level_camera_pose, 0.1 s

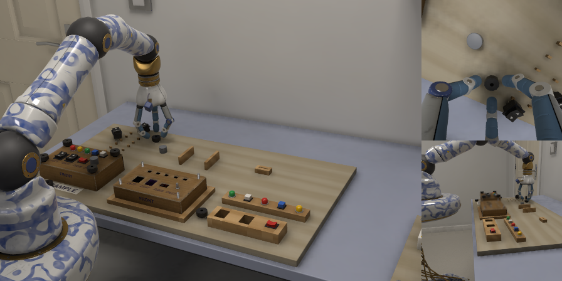R -210 714 1548, 0 100 0, -88 0 48, 37, tips 0 -27 147, 23 13 147, -23 13 147. Base. Camera 766, -3 44 90, 100 7 0
R447679637500600500412500548037t500500500i500500500m500500500 B500500500

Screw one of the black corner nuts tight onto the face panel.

R447682637500600500412500548037
